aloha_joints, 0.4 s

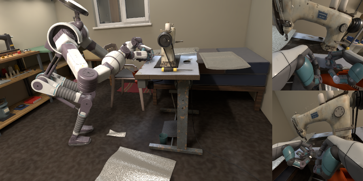R joints 77 57 -51 132 19 -51 107, 719 -90 776, 33 70 -63, 94 -30 17, 3, tips 24 41 133, 26 76 135, 9 54 92. L joints 77 28 -34 111 60 -68 50, 739 -54 767, -21 -68 -70, -96 27 2, 7, tips 24 -39 133, 26 -77 134, 9 -55 79. Torso joints 215. Base. Camera 522 -1602 1132, 6 92 -39, 99 -10 -8
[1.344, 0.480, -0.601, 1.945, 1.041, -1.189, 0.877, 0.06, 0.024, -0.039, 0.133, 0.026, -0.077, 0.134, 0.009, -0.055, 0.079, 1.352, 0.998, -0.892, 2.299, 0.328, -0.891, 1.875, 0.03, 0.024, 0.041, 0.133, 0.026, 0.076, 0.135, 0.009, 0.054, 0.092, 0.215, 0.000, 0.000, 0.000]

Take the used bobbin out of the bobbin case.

[1.345, 0.480, -0.600, 1.946, 1.041, -1.189, 0.878, 0.00, 0.026, -0.048, 0.130, 0.027, -0.069, 0.131, 0.009, -0.055, 0.079, 1.362, 0.951, -0.915, 2.282, 0.295, -0.914, 1.880, 0.03, 0.024, 0.041, 0.134, 0.026, 0.076, 0.135, 0.009, 0.055, 0.092, 0.215, 0.000, 0.000, 0.000]
